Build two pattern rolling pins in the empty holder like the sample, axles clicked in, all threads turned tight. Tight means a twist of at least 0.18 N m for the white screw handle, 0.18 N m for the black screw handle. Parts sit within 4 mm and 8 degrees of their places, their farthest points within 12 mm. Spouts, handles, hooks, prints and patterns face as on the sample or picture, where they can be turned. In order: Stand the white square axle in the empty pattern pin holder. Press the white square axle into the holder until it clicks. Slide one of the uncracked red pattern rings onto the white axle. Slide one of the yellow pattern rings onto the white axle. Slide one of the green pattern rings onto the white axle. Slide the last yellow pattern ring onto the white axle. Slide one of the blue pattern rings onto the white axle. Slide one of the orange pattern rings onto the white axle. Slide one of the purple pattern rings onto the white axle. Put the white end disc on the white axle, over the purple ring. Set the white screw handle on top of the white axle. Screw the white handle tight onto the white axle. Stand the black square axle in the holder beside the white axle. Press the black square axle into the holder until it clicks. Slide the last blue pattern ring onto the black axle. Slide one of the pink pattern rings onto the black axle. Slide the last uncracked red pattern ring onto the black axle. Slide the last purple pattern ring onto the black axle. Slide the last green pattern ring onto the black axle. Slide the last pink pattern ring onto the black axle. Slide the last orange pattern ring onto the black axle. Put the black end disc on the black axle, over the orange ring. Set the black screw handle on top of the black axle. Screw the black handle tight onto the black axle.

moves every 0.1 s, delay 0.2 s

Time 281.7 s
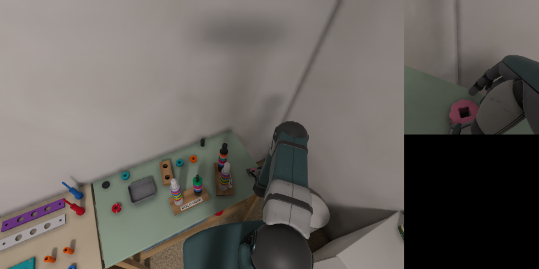C552 R575753384468579552586500551034t515513625i515580625m506543574e570626344

hold
hold
R500500500t500504500i500495500
hold
Rt500504500i500495500
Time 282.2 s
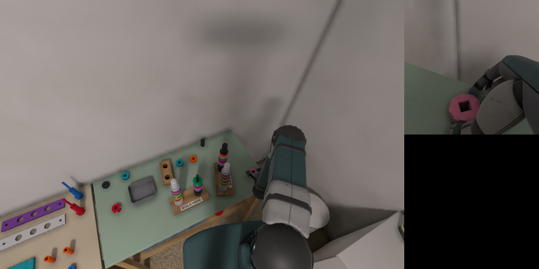C552 R575755383468579553586500551034t515513625i515580625m506543574e570627344

Rt500504500i500495500
Rt500504500
Rt500501500i500498500
Rt500505499i501495499m500500499
Rt500509498i501491498m500500497
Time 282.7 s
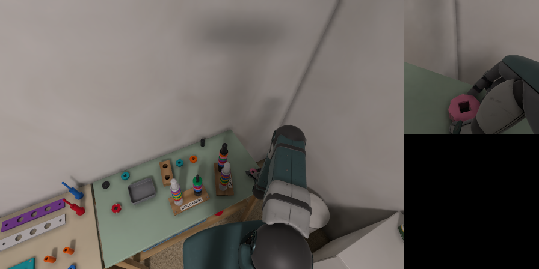C552 R575755384468579553586500551027t516517625i515575626m506543574e570627344

Rt500511498i501490498
Rt501512498i501489498m500500497
Rm500500497
Rm500500497
Rm500500497
R500500500499500500500
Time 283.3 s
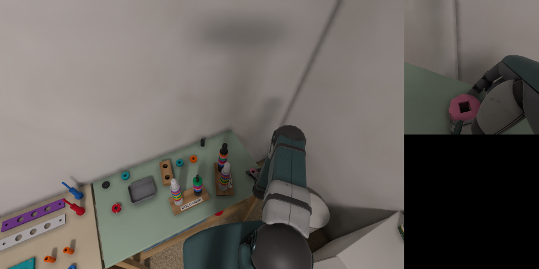C552 R575755384468579553586500551025t515518624i515573625m506544569e570627344

R500499501496497498500m500500497
R500499502493494495500
R499498502490490492500m500500497
R499498502488487491500
R500499502491491494500
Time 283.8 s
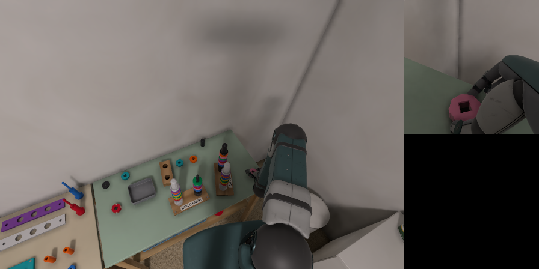C552 R575755384469584545582500557025t516518624i515573625m506544565e570623345

R500500501496496497500m500501499
R500500500498498499500
R500500500t500508499i501492499
R500500500500500500500t500503500i500497500
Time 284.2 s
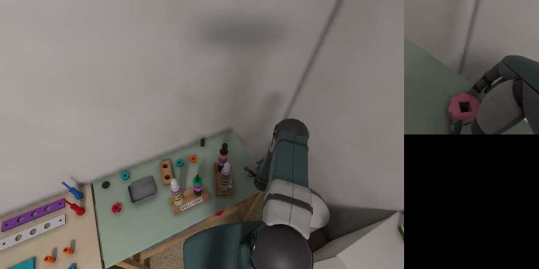C552 R575755384472591532575500566026t516518624i515573625m506544563e570620345

Rt500499500i500501500m500499501
Rt500497500i500503500
Rt500496500i500504500
hold
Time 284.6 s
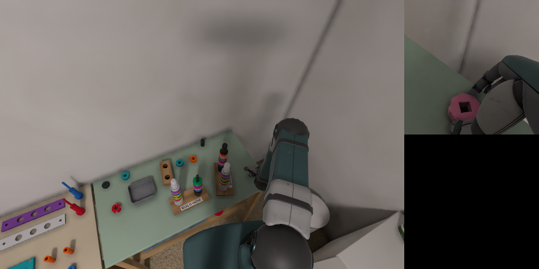C552 R575755384472591531575500566028t516517624i515575625m506544564e570620345

Ri500502500m500500503
Ri500502500m500500506
Rt499506500i500495500m500500510
Ri500495500m500500507
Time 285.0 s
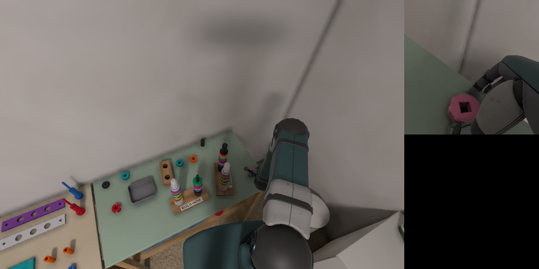C552 R575755384472591531575500566032t516514624i515578625m506543566e570620345

Ri500495500
Rt500501500i500499500
Rt500504499i500495499m500500499
Rt501508499i501491499m500500497
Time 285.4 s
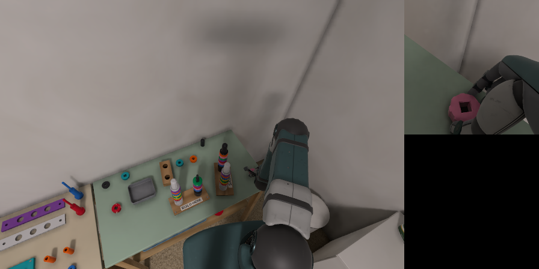C552 R575755384472591531575500566026t515518624i515575625m506543573e570620345

R500499500t501510498i501489498
R500493500m500500497
R499484500t501511498i501489498m500500497
R495470499501500501500m500500497
R489458498501499501500m500500497
R480452498501497501500
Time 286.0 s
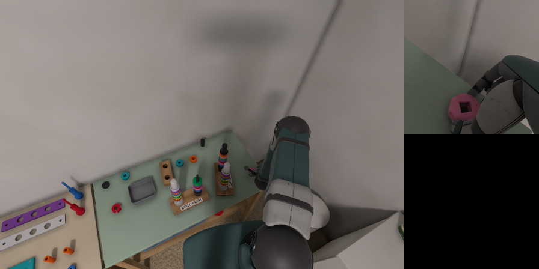C552 R574750384472591532575500566025t515518624i515574625m506543569e569613345

R473450498500495501500m500500497
R469450497500493500500
R468450497500493500500m500500497
R467450497500493500500
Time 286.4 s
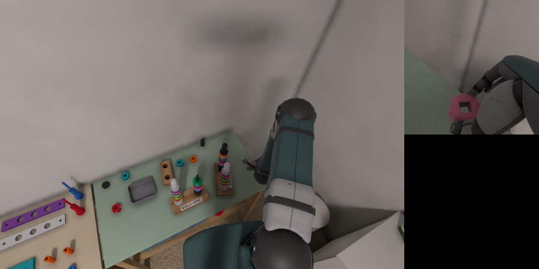C552 R564726382469590531570500571025t515518624i515574625m507544565e562591343

R467451497500493500500
R467451497500492500500m500501499
R466451496500492500500
R462455493500491501500
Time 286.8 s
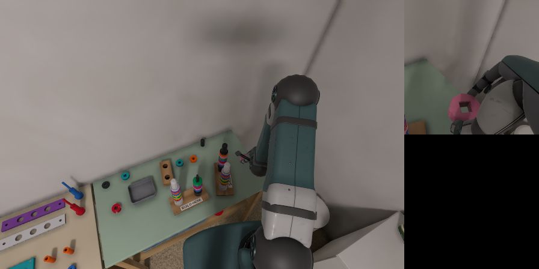C552 R550704380466590527562500578025t515518624i515574625m507544563e552570335

R458461490499490501500
R453472484499488500500
R449484478500487500500
R448498474500486501500
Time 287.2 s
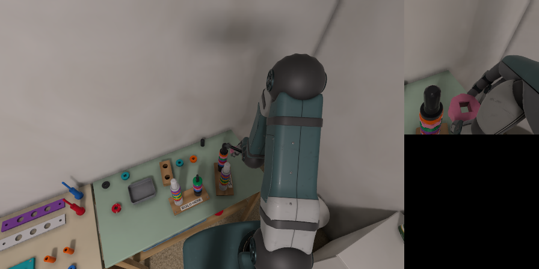C552 R535688376463590522552500586026t515518624i515574625m507544563e541554322

R448508472500486501500
R448514471500485501500
R450517471500485501500
R457520475500487500500
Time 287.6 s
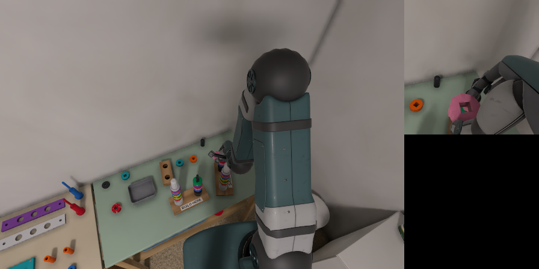C552 R511688362459590513530500595026t515518624i515574625m507544563e529554321

R465522479500489500500
R478521487500493501500
R491518495
R497510499
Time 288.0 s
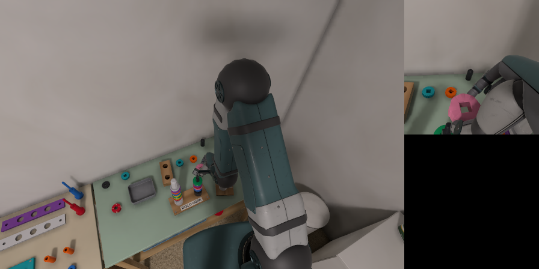C552 R498696354457590507515500599026t515518624i515574625m507544563e517563326

R499503499
hold
hold
R500507501
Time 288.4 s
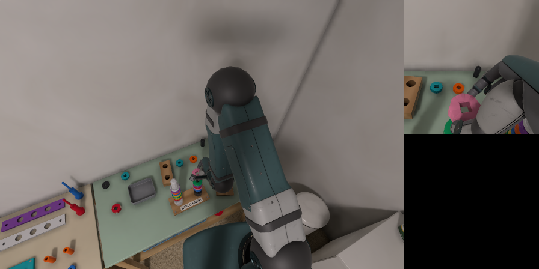C552 R496700353457590506514500599026t515518624i515574625m507544563e516566328

R501515502
R500521502
R500524501
R501525500
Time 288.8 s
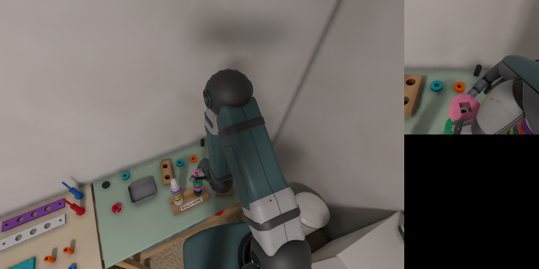C552 R496704353457590506514500599026t515518624i515574625m507544563e514572332

R501523500
R500516500
R500508500t501509499i501492499
Rt500503500i500497500
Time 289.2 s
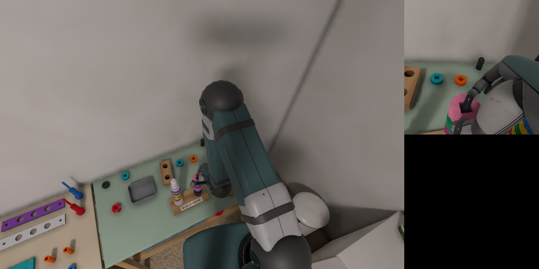C552 R496714353457590506514500599026t515518624i515573625m507544563e512582337

Rt500499500i500501500
Rt500497500i500503500
Rt500495500i500505500
Rt500495500i500507500m500499505
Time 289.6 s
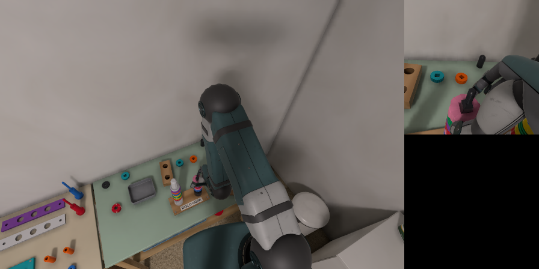C552 R496715353457590506514500599030t515516624i515576625m507544563e512583337

Rt500497500i500505500m500500506
Rt500499500m500500507
Rm500500506
Rm500499505
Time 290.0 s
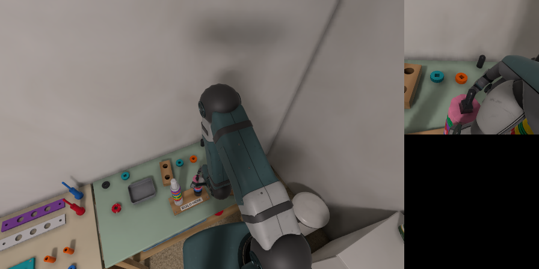C552 R496715353457590506514500599036t515512624i515581625m507544569e512583337

Rm500500503
hold
hold
R500493500
R500484502
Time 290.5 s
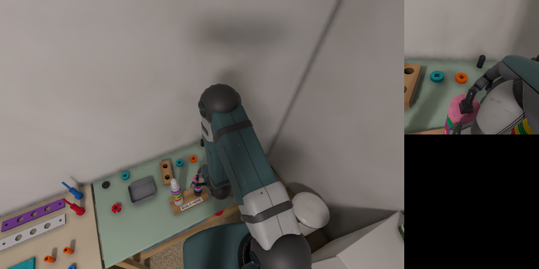C552 R496715353457590506514500599036t515512624i515581625m507544574e512583337

R499471507500498498500
R497461515500495495500t500501500i500499500
R495463527501491491500
R493473537502488488500
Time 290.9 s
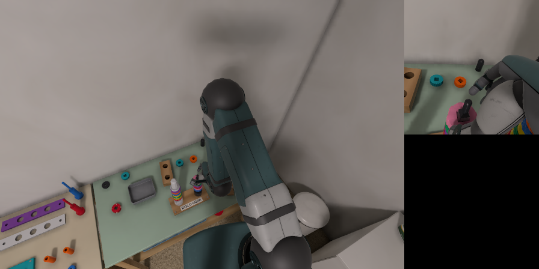C552 R496706356459591506512499599036t515512624i515581625m507544574e515569330

R492499541502487487500
R492524540502487487500
R492540537502487488500
R493545535502488489500
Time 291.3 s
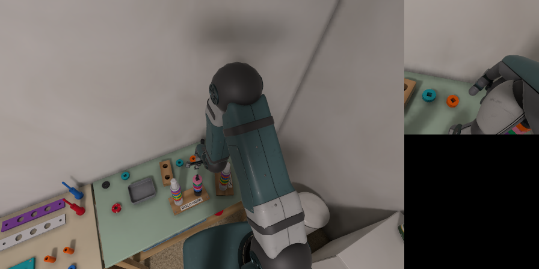C552 R493700372475597502494496600035t515513624i515581625m506544574e517567329

R494547533502488490500
R494547533503488490500
R494547534503488490500
R495547534502488490500
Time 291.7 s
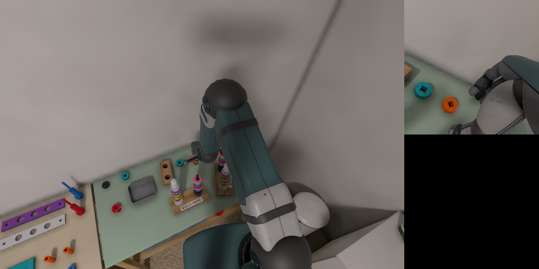C552 R490720387491600502475496597035t515513624i515581625m506544574e513586339

R495545531502489491500
R495540527502490492500
R496529519502492494500
R498518512501495496500
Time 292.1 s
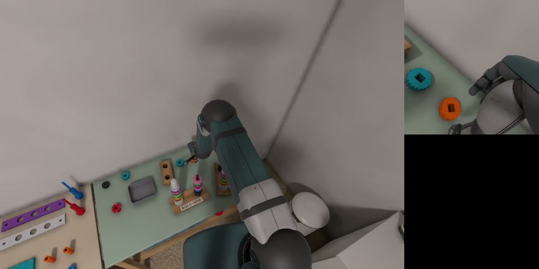C552 R488740401506600504458499591035t515513624i515581625m506544574e512608344

R499508505
R500502501
hold
hold
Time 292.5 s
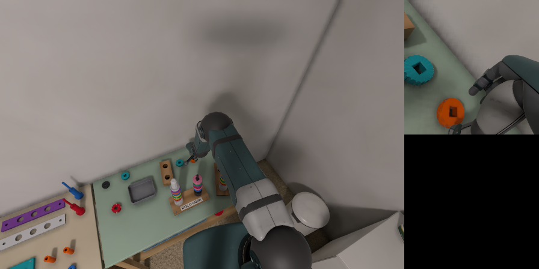C552 R487746406510599505452501588035t515513624i515581625m506544574e512614345

hold
R501508500
R501515500
R500518500
R500518500
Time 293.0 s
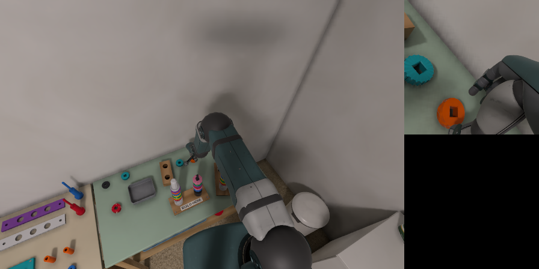C552 R488749406510599505452501588035t515513624i515581625m506544574e512617345

R500512500
hold
hold
Rt500505500i500495500
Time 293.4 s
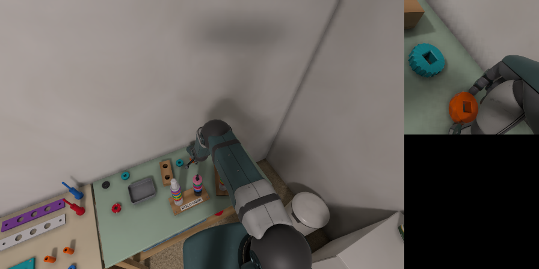C552 R488755406510599505452500588035t515513624i515581625m506544574e512622345

hold
Ri500495500
Rt500504500i500495500
hold
